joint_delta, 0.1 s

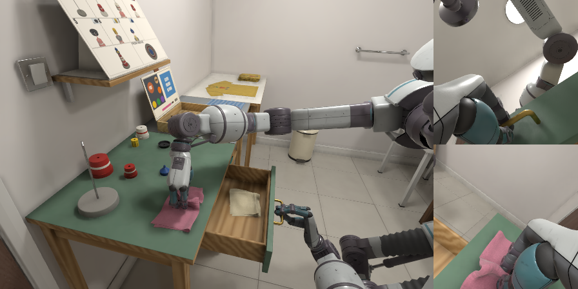R joints 109 10 -66 65 91 -75 -46, 834 165 822, 0 -1 -100, -8 100 -1, 0, tips 21 44 154, 30 65 155, 6 61 155. L joints 60 33 -93 109 -113 -99 103, 507 11 718, 98 1 18, 18 -1 -98, 0, tips 22 -51 153, 29 -64 154, 6 -60 154. Torso joints 285. Base. Camera 611 691 1359, 19 -85 -49, -97 -24 3

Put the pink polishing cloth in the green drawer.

R498500499499499501498500t501515495i500491496m501496497 L497501497502496499498500t507478491i500523489m500502499 B500500500
